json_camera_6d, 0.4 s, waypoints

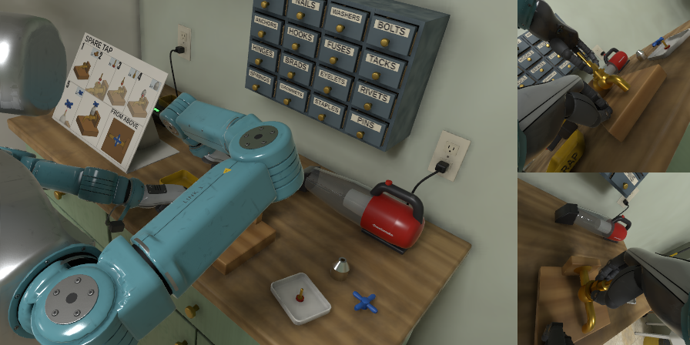R -65 48 970, -11 83 55, 99 4 13, 17, tips 16 29 124, 24 60 125, 6 62 125. L -163 114 1007, 35 67 65, -86 50 -5, 0, tips 14 -47 122, 20 -53 126, 4 -49 125. Base. Camera 713, 11 -83 -55
{"right": {"position": [-0.065, 0.048, 0.970], "rotation": [-0.090, -0.555, 0.827, 0.990, 0.040, 0.135], "gripper": 0.017, "thumb": [0.016, 0.029, 0.124], "index": [0.024, 0.060, 0.125], "middle": [0.006, 0.062, 0.125]}, "left": {"position": [-0.163, 0.114, 1.007], "rotation": [0.359, 0.545, -0.758, -0.864, 0.502, -0.048], "gripper": 0.000, "thumb": [0.014, -0.047, 0.122], "index": [0.020, -0.053, 0.126], "middle": [0.004, -0.049, 0.125]}, "base": [0.000, 0.000, 0.000]}

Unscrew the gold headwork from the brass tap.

{"right": {"position": [-0.064, 0.049, 0.970], "rotation": [-0.803, -0.397, 0.444, 0.586, -0.388, 0.712], "gripper": 0.003, "thumb": [0.016, 0.044, 0.119], "index": [0.022, 0.053, 0.123], "middle": [0.006, 0.053, 0.122]}, "left": {"position": [-0.165, 0.120, 1.013], "rotation": [0.364, 0.542, -0.758, -0.867, 0.493, -0.063], "gripper": 0.000, "thumb": [0.017, -0.058, 0.117], "index": [0.020, -0.038, 0.120], "middle": [0.004, -0.044, 0.123]}, "base": [0.000, 0.000, 0.000]}
